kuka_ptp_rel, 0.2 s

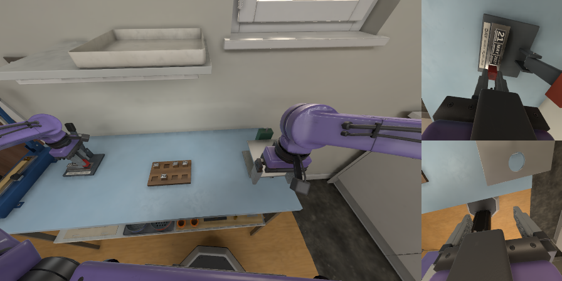R joints 159 47 45 132 -23 -89 83, 341 -164 228, 0 0 -100, 8 -100 0, 94. L joints 144 57 -4 72 -26 -73 97, 464 616 71, 0 0 -100, 99 12 0, 19. Torso joints 696. Base. Camera 129 5 611, 68 4 -74, 6 -100 0

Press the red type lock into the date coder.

L: PTP_REL {A1 -1.43, A2 0.14, A3 0.73, A4 -0.89, A5 0.17, A6 0.31, A7 -0.57}
L: GRIP(0.0)
